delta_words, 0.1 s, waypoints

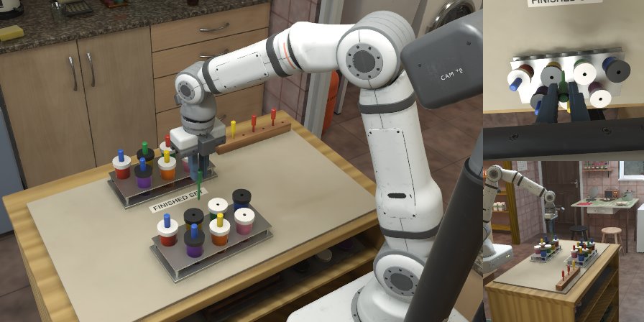R -62 723 898, 1 100 -1, 83 0 56, 13. Base. Camera 1815, 3 61 79, 100 -5 0

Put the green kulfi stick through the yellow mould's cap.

R left 9 down 3 near 16 tipaway 1 cw 1 tipleft 1 close 13 B500500500
